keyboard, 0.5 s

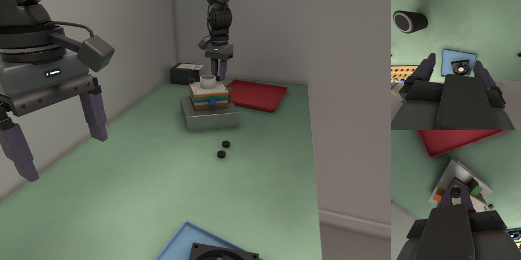R 85 303 951, 0 100 0, 82 0 -58, 24. L -178 185 280, 0 100 0, 53 0 84, 94. Base. Camera 453, -1 50 87, 100 2 0

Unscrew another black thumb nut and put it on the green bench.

R> q19 x6
